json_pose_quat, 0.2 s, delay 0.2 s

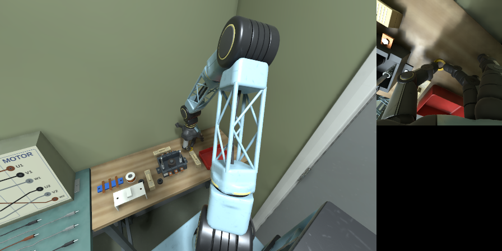R 545 -255 878, 1 0 -100, 32 -95 0, 10, tips 0 -14 176, 30 97 175, 0 20 178, -30 98 175. Camera 8 154 1648, 61 -44 -66, -59 -81 0
{"arm": {"position": [0.545, -0.255, 0.878], "rotation": [0.001, 0.987, 0.163, 0.004], "gripper": 0.010, "thumb": [0.000, -0.014, 0.176], "index": [0.030, 0.097, 0.175], "middle": [0.000, 0.020, 0.178], "ring": [-0.030, 0.098, 0.175]}}

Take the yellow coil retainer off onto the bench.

{"arm": {"position": [0.545, -0.255, 0.880], "gripper": 0.030, "thumb": [0.000, -0.029, 0.176], "index": [0.030, 0.124, 0.158], "middle": [0.000, 0.025, 0.178], "ring": [-0.030, 0.124, 0.157]}}
